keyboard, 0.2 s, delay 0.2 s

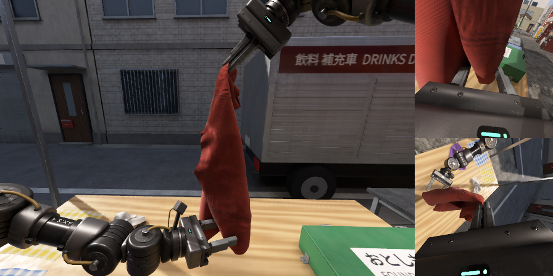R 52 -79 392, -70 70 13, -67 -71 21, 3. L 51 354 351, 92 14 37, 37 0 -93, 56. Base. Head 0 14. Camera 1380, 0 24 97, 100 0 0

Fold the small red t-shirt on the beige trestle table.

R> z2 L> d1
